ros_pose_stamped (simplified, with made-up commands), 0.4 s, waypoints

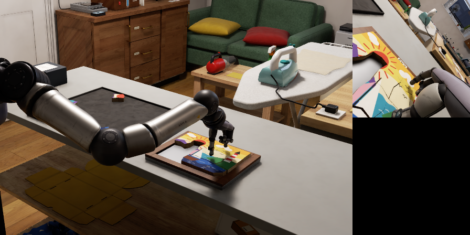R 333 -623 890, 0 0 -100, 91 -40 0, 39, tips 12 4 105, 13 75 105, 6 36 62, -9 34 55. Base. Camera -913 -849 1522, 88 26 -39, 29 -96 3
pose: {position: {x: 0.3335, y: -0.6229, z: 0.8901}, orientation: {x: -0.838, y: -0.546, z: -0.002, w: 0.001}}
gripper: {position: 0.0393}
thumb: {thumb_x: 0.0122, thumb_y: 0.0038, thumb_z: 0.1045}
index: {index_x: 0.0126, index_y: 0.0749, index_z: 0.1051}
middle: {middle_x: 0.0055, middle_y: 0.0363, middle_z: 0.0621}
ring: {ring_x: -0.0086, ring_y: 0.0337, ring_z: 0.0550}
base: {forward: 0.0000, left: 0.0000, turn_left: 0.000}

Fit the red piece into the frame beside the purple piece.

pose: {position: {x: 0.4143, y: -0.5164, z: 0.9191}, orientation: {x: -0.871, y: -0.490, z: -0.035, w: 0.019}}
gripper: {position: 0.0394}
thumb: {thumb_x: 0.0121, thumb_y: 0.0039, thumb_z: 0.1045}
index: {index_x: 0.0125, index_y: 0.0749, index_z: 0.1050}
middle: {middle_x: 0.0055, middle_y: 0.0364, middle_z: 0.0623}
base: {forward: -0.0001, left: 0.0002, turn_left: 0.000}
